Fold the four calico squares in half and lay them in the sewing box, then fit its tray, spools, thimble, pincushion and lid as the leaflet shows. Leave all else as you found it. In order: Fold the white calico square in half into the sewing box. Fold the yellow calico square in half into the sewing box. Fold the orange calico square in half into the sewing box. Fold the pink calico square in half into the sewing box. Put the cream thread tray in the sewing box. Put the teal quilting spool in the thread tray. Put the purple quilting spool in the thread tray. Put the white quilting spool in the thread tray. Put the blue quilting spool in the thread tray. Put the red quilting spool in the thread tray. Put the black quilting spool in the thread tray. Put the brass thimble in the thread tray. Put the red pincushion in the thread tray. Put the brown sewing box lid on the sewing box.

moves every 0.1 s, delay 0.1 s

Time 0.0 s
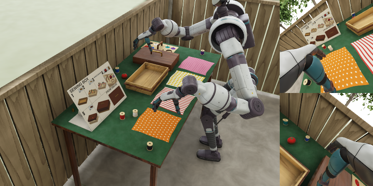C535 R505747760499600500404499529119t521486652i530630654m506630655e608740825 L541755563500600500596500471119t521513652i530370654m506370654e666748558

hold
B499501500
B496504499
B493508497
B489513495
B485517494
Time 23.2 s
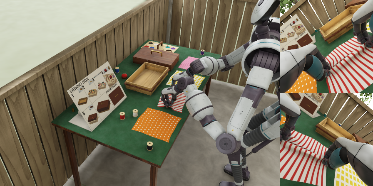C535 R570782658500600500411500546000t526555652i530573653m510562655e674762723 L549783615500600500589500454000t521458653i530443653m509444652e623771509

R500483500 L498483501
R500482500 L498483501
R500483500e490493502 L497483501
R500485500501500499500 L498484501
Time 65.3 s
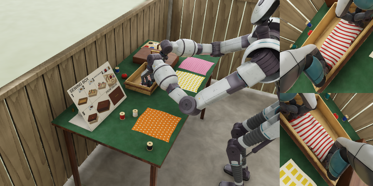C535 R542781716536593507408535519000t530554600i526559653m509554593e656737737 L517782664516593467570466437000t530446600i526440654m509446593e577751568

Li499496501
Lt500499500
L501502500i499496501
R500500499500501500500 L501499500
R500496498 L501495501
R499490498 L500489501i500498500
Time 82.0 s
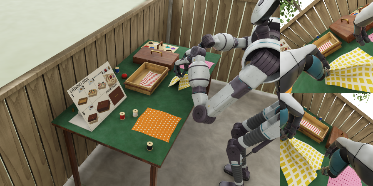C535 R600763719499600498411500546047t521525653i530592654m506592654e726733757 L577763679500600499589500455000t522457653i530439654m506441654e602772572

R504511489497502502500e507503497
R503512489497502502500
R502512490497502502500
R501513491
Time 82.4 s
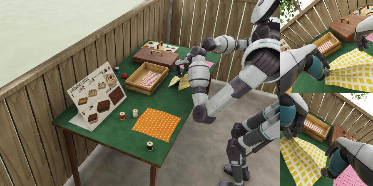C535 R601768715496600494412500548052t521522653i530594654m506594654e729735755 L577763679500600499589500455000t522457653i530439654m506441654e602772572

R501514491
R500515492500501500500
R500516495
R501516497
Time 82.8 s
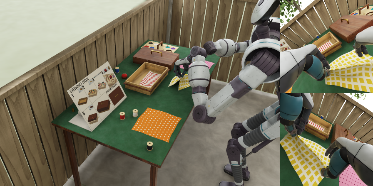C535 R602774711496600493413500550052t521522653i530594654m506594654e730739753 L577763679500600499589500455000t522457653i530439654m506441654e602772572

R501516498
R500514499
R500512500
R500509500
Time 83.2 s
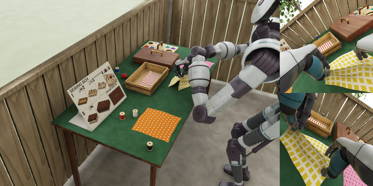C535 R602780711496600493413500550052t521522653i530594654m506594654e731742750 L577763679500600499589500455000t522457653i530439654m506441654e602772572

R500505500
R500502500
hold
hold
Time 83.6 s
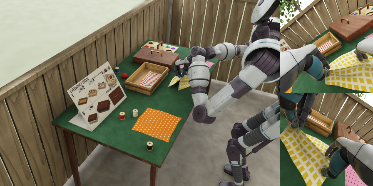C535 R602782710496600493413500550052t521522653i530594654m506594654e732742750 L577763679500600499589500455000t522457653i530439654m506441654e602772572

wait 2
R500502500
R500503500
R500503499
R500503499
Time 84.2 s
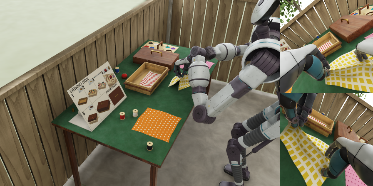C535 R602783710495600493413500550052t521522653i530594654m506594654e732743750 L577763679500600499589500455000t522457653i530439654m506441654e602772572

R500504500
R500504500500500500500
L500500500
Rm500501501
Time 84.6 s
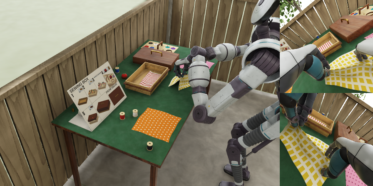C535 R602783710495600494413499550051t521522653i530594654m506593653e732743749 L577763679500600499589500455000t522457653i530439654m506441654e602772572

hold
Rm500502502
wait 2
R501504499499500500500m501502502
hold
R501503499500500500500t500504500i500497500m500497500
Rt500505500i500496500m500495500
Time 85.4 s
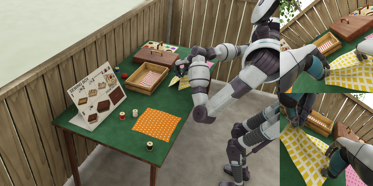C535 R602783710494600494413498550052t521522653i530594654m506594654e733743749 L577762679500600499589500455000t522457653i530439654m506441654e602772572

Ri500496500
R500503500t501504500i500496500m500495500
Rt501504500i500496500m500495500
Rt500504500i500496500m500495500
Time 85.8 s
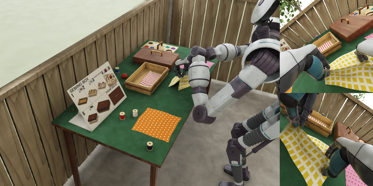C535 R602783710494600495413497550044t521525653i530589654m506590654e733743749 L577763679500600499589500455000t522457653i530439654m506441654e602772572

Rt500504500i500496500m500495500
R500504500t500504500i500496500m500495500
Rt500505500i500496500m500495500
Rt500505500i500496500m500495500
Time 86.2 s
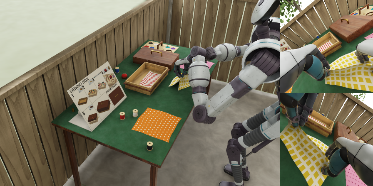C535 R602783710494600494413498550036t521528653i530584654m506585654e733743749 L577762679500600499589500455000t522457653i530439654m506441654e602772572

R500503500t500506500i500496500m500495500
Rt500507499i500496500m500496500
Rt500507499i500496500m500495500
Ri500496500m500496500
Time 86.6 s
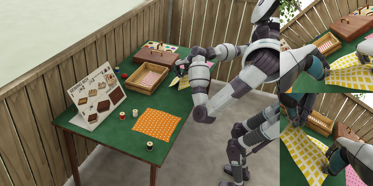C535 R602783710494600494413498550027t521532654i530579654m506579654e733743749 L577763679500600499589500455000t522457653i530439654m506441654e602772572

R501503500t500504500i500496500m500496500
Ri500496500m500496500
R501504500t500503500i500495500m500496500
Rt500504500i500495500m500496500
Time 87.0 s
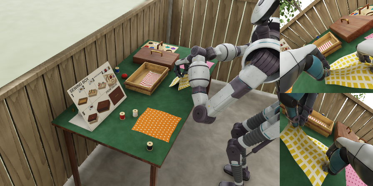C535 R602783710494600494413498550016t522537653i530574654m506575654e733743749 L577762679500600499589500455000t522457653i530439654m506441654e602772572

Rt500504500i500495500m500496500
R500503500t500505500i500495500m500496501
Rt500506500i500495500m500496501
Rt500506500i500495500m500496500
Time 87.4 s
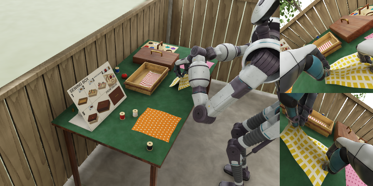C535 R602783710494600494413498550008t522540653i530568655m506570654e733743749 L577762679500600499589500455000t522457653i530439654m506441654e602772572

Rt500505500i500494499m500495500
Rt500506500m500501500
Rt500506499
Rt500510497i500493498m500497499
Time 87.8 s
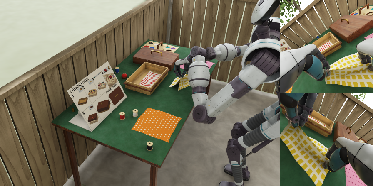C535 R602783710494600494413497550000t522545654i530564655m506567654e733743749 L577762679500600499589500455000t522457653i530439654m506441654e602772572

Rt501518494i499486495m500493498
Rt502525490i498481492m500490496
hold
Rt503525490i501481492
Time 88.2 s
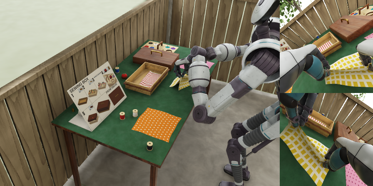C535 R602783710494600494413498550000t521547654i528564655m506563653e733743749 L577762679500600499589500455000t522457653i530439654m506441654e602772572

hold
hold
Rm501495498
hold
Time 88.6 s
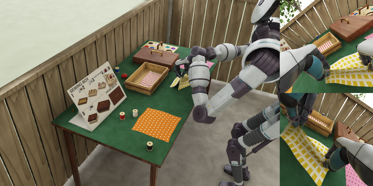C535 R602783710494600494413498550000t521547653i530564655m506562653e733743749 L577762679500600499589500455000t522457653i530439654m506441654e602772572

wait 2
R499499501 L499499500
R498495503 L499497500
R496487504t503524491 L498495499501500500500
R495481505500499500500 L497493498
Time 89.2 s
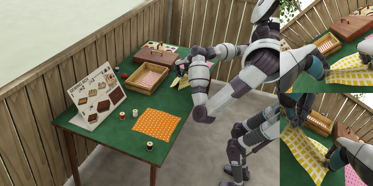C535 R601782711494600494413498550000t521547653i530564655m506562653e732743749 L576762679500600499589500455000t522457653i530439654m506441654e602772572

R493477505500498499500 L495492497
R492476505 L494491497
R490478505500499499500 L492492496
R489480504500499499500 L491493495
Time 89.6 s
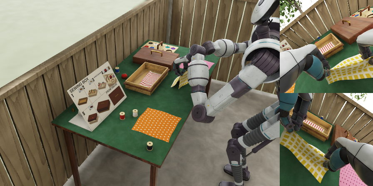C535 R598772713495600494412499548000t521548653i530564655m506562653e728740752 L574758678500600500589500455000t522457653i530439654m506441654e601771573

R488483503500499499500 L491494494
R488486502 L490494493501501500500e492496494
R487489501e482499502 L488494493e492495492
R485489499500499500500 L486494492500500500500
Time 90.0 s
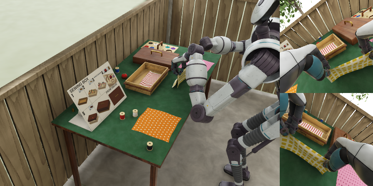C535 R593765714496600494412499547000t521548653i530564655m506562653e721740753 L570755675500600501589500455000t522457653i530439654m506441654e598769571

R483489497 L484494490
R482491494 L483496489
R481491491 L481495487
R479491490501500499500 L480495486
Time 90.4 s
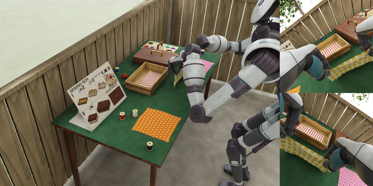C535 R586760712496600494411500546000t521548653i531564655m506562653e712741752 L563753671500600500589500455000t522457653i530439654m506441654e595768568

R478492488 L478496485
R476493486 L476497484
R475495484 L475497484
R475496483501499500500 L475498483
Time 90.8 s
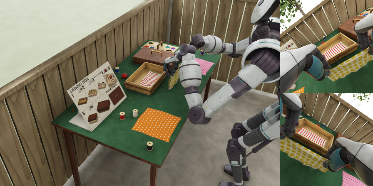C535 R576757706497600494411500546000t521548653i531564655m506562653e698745749 L554751665500600500589500455000t522457653i530439654m506441654e592766563

R477498484 L477498484
R480498486 L480499486e493494486
R486499490 L486499490
R492500494e491499498 L491500494
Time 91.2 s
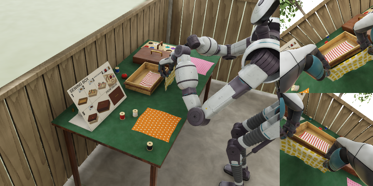C535 R566756699498600495411500545000t521548653i531564655m506562653e685747744 L545750659500600500589500455000t522457653i530439654m506441654e590764557

R497500497
L499500499
hold
hold
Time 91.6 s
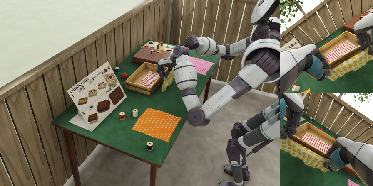C535 R565756698498600495411500545000t521548653i531564655m506562653e682747743 L543750658500600500589500455000t522457653i530439654m506441654e589763555

hold
hold
hold
L500500500
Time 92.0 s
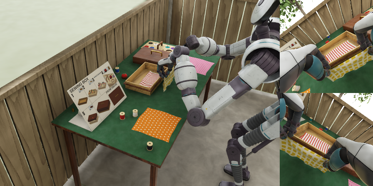C535 R565756698498600495411500545000t521548653i531564655m506562653e682747743 L543750658500600500589500455000t522457653i530439654m506441654e589763555

hold
hold
hold
hold
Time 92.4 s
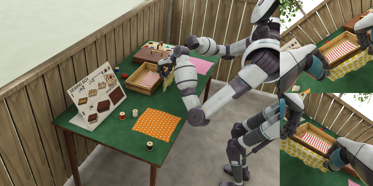C535 R565756698498600495411500545000t521548653i531564655m506562653e682747743 L543750658500600500589500455000t522457653i530439654m506441654e589763555

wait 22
R498501501 L498502501
R496502503 L495503502
R493504504 L492506504
R490505505 L489508505
R488506506 L486510507
